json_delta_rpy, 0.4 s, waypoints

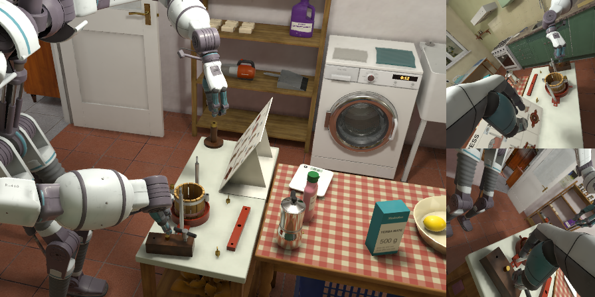R 525 -254 112, 23 14 -96, -35 94 5, 21, tips 21 29 153, 22 87 155, 9 54 93. L 603 182 286, 0 0 -100, -57 82 0, 19, tips 21 -39 153, 30 -78 155, 5 -78 155. Base. Camera 816 -1286 1061, -10 84 -54, 99 13 2

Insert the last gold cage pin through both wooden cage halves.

{"right": {"position": {"x": -0.5, "y": -2.6, "z": -23.3}, "rotation": {"roll": -0.6, "pitch": 0.0, "yaw": 0.0}, "thumb": {"thumb_x": 0.1, "thumb_y": -0.2, "thumb_z": 0.0}, "index": {"index_x": -0.2, "index_y": 0.3, "index_z": 0.0}, "middle": {"middle_x": 0.0, "middle_y": 0.0, "middle_z": -0.6}}, "left": {"position": {"x": -0.3, "y": 0.4, "z": -1.1}, "rotation": {"roll": 0.0, "pitch": 0.1, "yaw": 0.0}, "thumb": {"thumb_x": -0.1, "thumb_y": 0.5, "thumb_z": 0.0}}, "base": {"forward": -0.1, "left": 0.0, "turn_left": 0.0}}
